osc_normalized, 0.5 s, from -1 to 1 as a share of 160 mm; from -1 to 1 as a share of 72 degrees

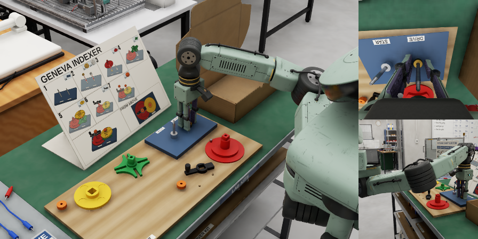R 713 -110 51, 0 0 -100, 1 -100 0, 31. Base. Camera -90 769 926, 56 -58 -59, -72 -69 0

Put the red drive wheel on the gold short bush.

[0.000, -0.001, 0.131, 0.000, 0.000, 0.000, 0.48, 0.000, 0.000, 0.000]
